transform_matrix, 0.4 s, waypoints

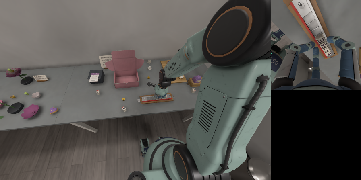R 362 -7 76, 1 -1 -100, 52 -85 2, 28, tips 0 -12 146, 37 21 147, -10 6 146. Base. Head -6 57. Camera 42 203 700, 54 -5 -84, -10 -100 0
matrix: 0.854 0.519 0.015 0.362 0.520 -0.854 -0.013 -0.007 0.006 0.019 -1.000 0.076; gripper: 0.028; thumb: 0.000 -0.012 0.146; index: 0.037 0.021 0.147; middle: -0.010 0.006 0.146
base: 0.000 0.000 0.000
head: -0.098 1.002

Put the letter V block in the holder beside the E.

matrix: 0.326 0.945 0.011 0.357 0.945 -0.326 -0.010 0.044 -0.006 0.014 -1.000 0.106
